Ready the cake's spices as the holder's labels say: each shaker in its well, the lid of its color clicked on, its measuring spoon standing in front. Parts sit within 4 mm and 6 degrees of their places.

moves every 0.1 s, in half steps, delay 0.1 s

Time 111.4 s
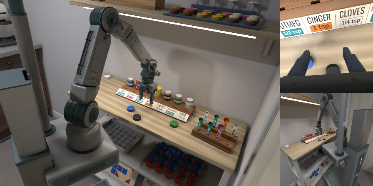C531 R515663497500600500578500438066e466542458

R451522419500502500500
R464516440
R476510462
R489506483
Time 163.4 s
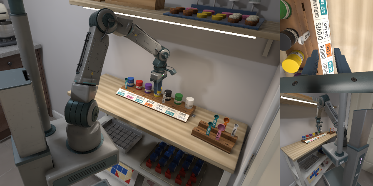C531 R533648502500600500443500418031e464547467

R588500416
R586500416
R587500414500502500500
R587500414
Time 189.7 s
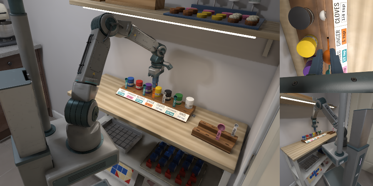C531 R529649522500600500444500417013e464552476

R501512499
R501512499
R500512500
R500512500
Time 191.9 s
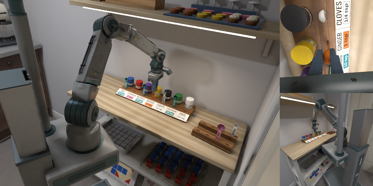C531 R529657522500600500446500416014e465555479

R501500499
R501492499
R501482499
R500470500
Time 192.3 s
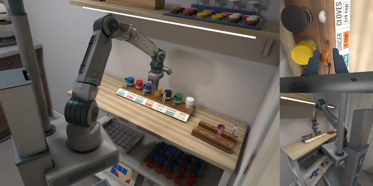C531 R529656522500600500446500416025e465555478

R500460500
R509460492
R526468478500500500504
R550480459499502499500
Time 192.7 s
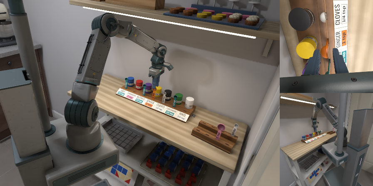C531 R530648521500600500446500416026e464552476

R573490443
R585498430497502497500
R591502424497502497500
R591502424497502497500
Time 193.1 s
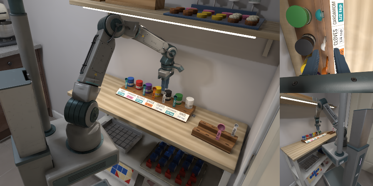C531 R545647509502600499445500417029e471552473

R591502424497504497500
R591502424497504497500
R590502426499502496500
R590502426499502496500e557526492
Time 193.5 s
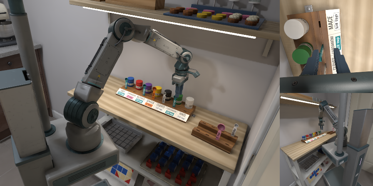C531 R563647494503600497443500418029e482555471

R591504427496502496500
R591504427496502496500
R591502427497502497500
R590502423499504496500
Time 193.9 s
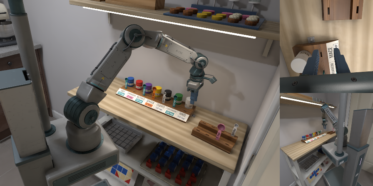C531 R582648480506600496442500419029e494561469

R591502424499504496500
R590504426497504497500
R593502426497502497500
R591504427497502497500
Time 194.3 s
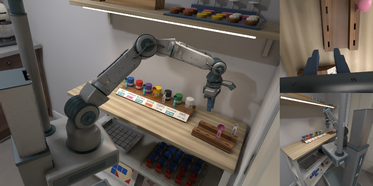C531 R600648464507600494440499420029e509569463

R590502426499502496500
R585502430499502496500
R580502436499502496500
R563504450
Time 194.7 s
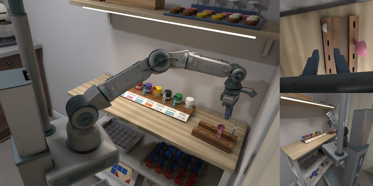C531 R618649450509599493439500421029e523581453

R543502466
R523500483499500499500
hold
R501500499
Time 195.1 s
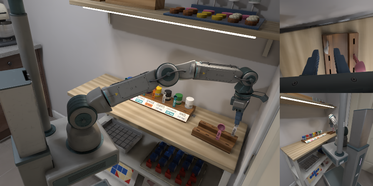C531 R626649444510599492438500421029e532593443

hold
hold
R501514499
R501530496
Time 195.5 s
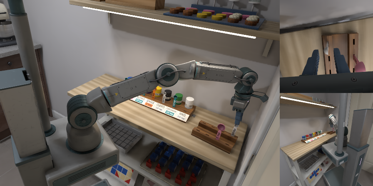C531 R626649444510599492438500421029e532593443

R500540497
R499536499
R500524500
R500514500
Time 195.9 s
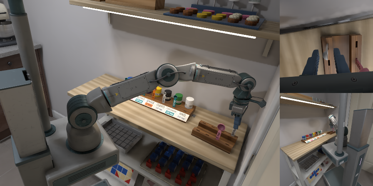C531 R626656443510599492438500421029e532594445

R500506500
hold
hold
R500500500500500500471
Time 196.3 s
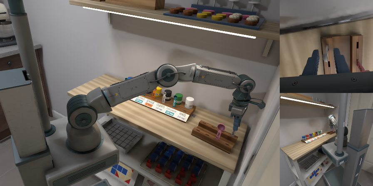C531 R626658443510599492438500421029e532594445

hold
hold
hold
R500498500
R500490500
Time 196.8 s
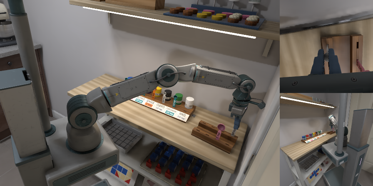C531 R626658443510599492438500421008e532594445

R500478500
R500464500
R497458503
R484462513
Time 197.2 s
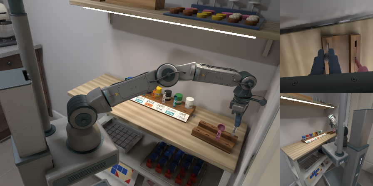C531 R626653443510599492438500421008e532593444

R469470528
R449480550500498500500e451440556
R434486565e437434567
R423492573500496500500e429434567
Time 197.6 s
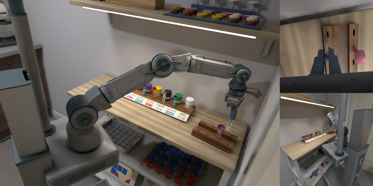C531 R619647450510599492439500421008e527585450

R420494576
R419496577500496500500
R420496579
R419496577501496501500
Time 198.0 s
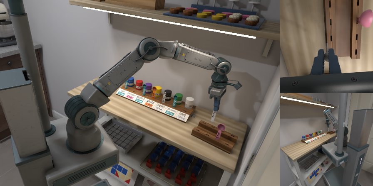C531 R603646466511599492441500419008e512572462

R419496577501496501500
R419498577
R422500577499496501500
R427504572
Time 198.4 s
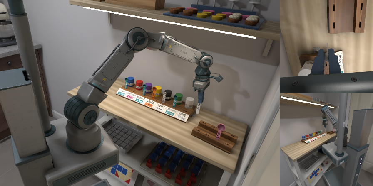C531 R586646481511599493443501418008e498564469

R439510560500496500500
R459514541
R476518524
R491516508
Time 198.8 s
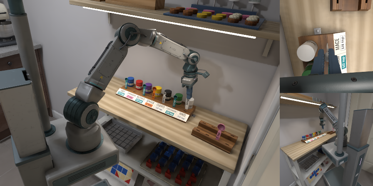C531 R575648492511599493445500417008e489561473

R497512503
hold
hold
hold
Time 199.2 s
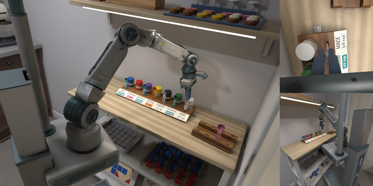C531 R575650492511599493445500417008e489561474

R501500499
R501504499499500501500
R503508497497500503500
R501512499
R501512499
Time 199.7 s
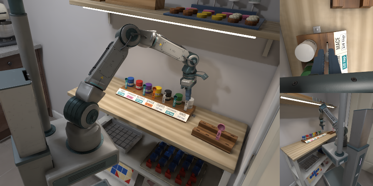C531 R575651492510599492445499417008e489562474

R500512500
R500512500
R500512500
R499512499
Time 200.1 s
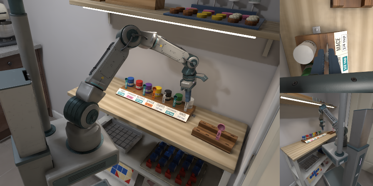C531 R575653492510599492445498417008e490563475

R500512500e500506508
R500512500e500506508
R500512500e501506507
R500512500
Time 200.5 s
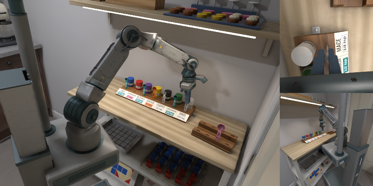C531 R575656492510599491445498417008e490564476

R500512500
R500510500
hold
R500500500
hold
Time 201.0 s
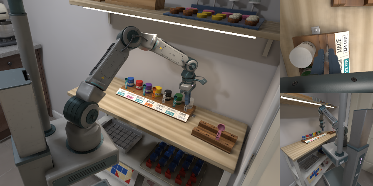C531 R575658492510599492445499417008e491565477

hold
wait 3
R501500499500500500512
hold
hold
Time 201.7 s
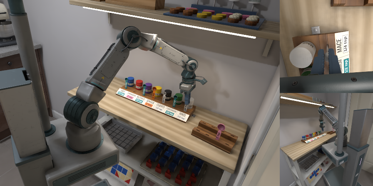C531 R575658492510599492445499417018e491565477

hold
R500496500
R500488500
R500476500
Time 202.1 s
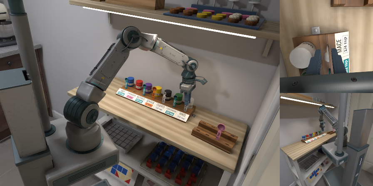C531 R575658492510599492445498417020e491565477

R499466499
R503460494
R510458482501502501500
R520460461503502503516
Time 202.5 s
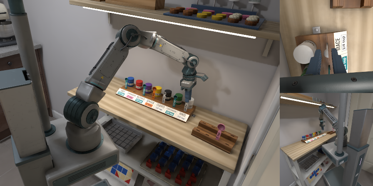C531 R575651492510599492445499417020e490563475

R535468430503502503500
R546480410504504504500
R552492399503504506500
R553498397504504507500
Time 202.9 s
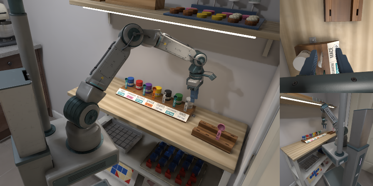C531 R581645480508599494443499418036e494561469

R553500397506504506500
R553500397506506506500
R555500396504504504500
R552500401504504504500e556528454
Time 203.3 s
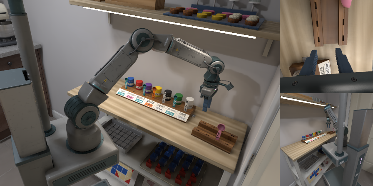C531 R592645459503600497440499420036e506563459

R547500406504504504500e551532455
R540500421503504503500
R529500444501502501500
R516500468
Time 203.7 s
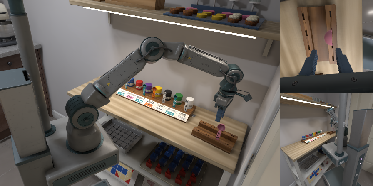C531 R602645440500600500438500421036e516569449

R507498487
hold
R500500500
hold
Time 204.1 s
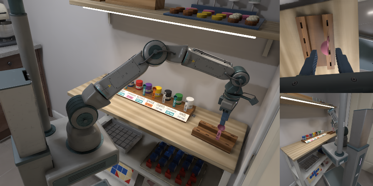C531 R605644436500600500438500421036e518571447

R500502500
R500516500
R499534501
R499548501
R500548500
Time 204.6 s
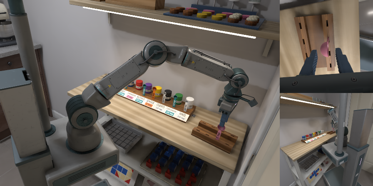C531 R604648436500600500438500421036e519571447

R500538500
R501522499
R500510500
hold
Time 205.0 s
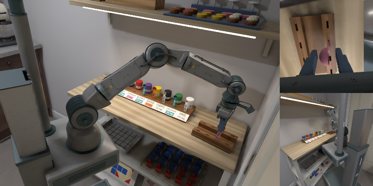C531 R604655436500600500438500421036e520573448

hold
R500500500500500500464
R500500500
hold
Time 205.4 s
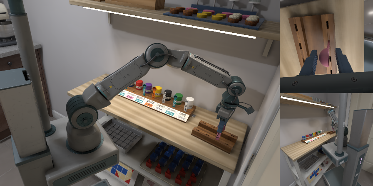C531 R604656436500600500438500421026e520574448

hold
hold
R500490500
R500480500
R500466500
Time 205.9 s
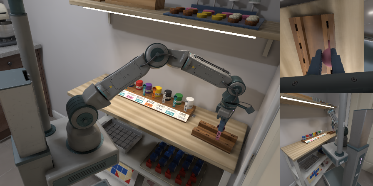C531 R604655436500600500438500421016e520573448

R499460501
R486460511
R470468527
R444478549
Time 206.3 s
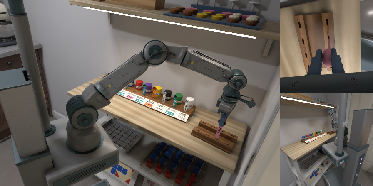C531 R603648438500600500438500421016e518571447

R426486564500498500500
R413492574
R409496578
R410498580500498503500e425458535
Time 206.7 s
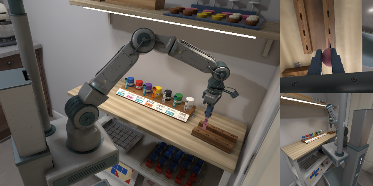C531 R588645451501600500439501421016e506561453

R410498580e426462530
R410498580501498501500e428466523
R410498580
R412498578500498500500
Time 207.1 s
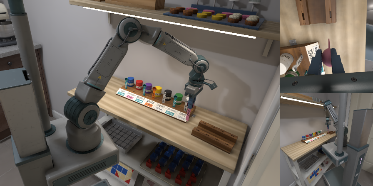C531 R569645467500600500440500420016e491552459

R412498578
R409498578500498500500
R409498578
R410498580501498501500
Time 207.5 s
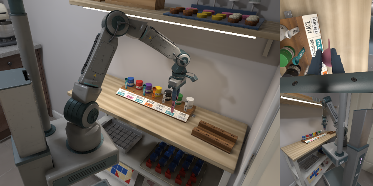C531 R551644482501600500441500419016e477547461

R410498580
R410498580501498501500
R410498580500496500500
R410498580
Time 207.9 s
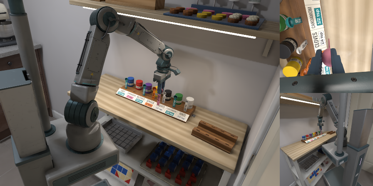C531 R533644498500600500442500419016e466544461

R410498580e455498514
R413498583501498501500e457504519
R417498587
R426500593
